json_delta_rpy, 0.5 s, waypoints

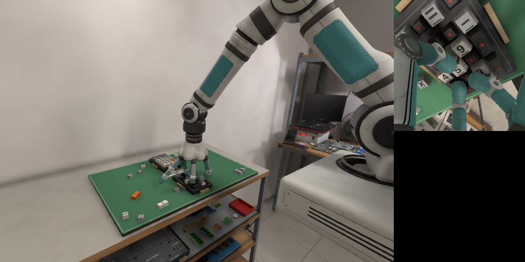R 510 183 39, -1 0 -100, -100 -3 1, 21, tips 0 -19 133, 108 -35 134, 11 15 133, -11 15 133, -109 -36 133. Base. Camera -27 583 415, 76 -58 -27, -60 -80 4

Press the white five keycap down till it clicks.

{"arm": {"position": {"x": -15.1, "y": -1.0, "z": -0.7}, "rotation": {"roll": -0.2, "pitch": 6.5, "yaw": 0.0}, "thumb": {"thumb_x": 0.0, "thumb_y": -0.3, "thumb_z": 0.0}, "index": {"index_x": 5.2, "index_y": -2.0, "index_z": -4.4}, "middle": {"middle_x": 0.2, "middle_y": 0.5, "middle_z": 0.0}, "ring": {"ring_x": -0.5, "ring_y": 0.4, "ring_z": 0.0}, "little": {"little_x": -4.0, "little_y": -1.3, "little_z": -2.8}}, "base": {"forward": 0.4, "left": 0.4, "turn_left": 0.0}}
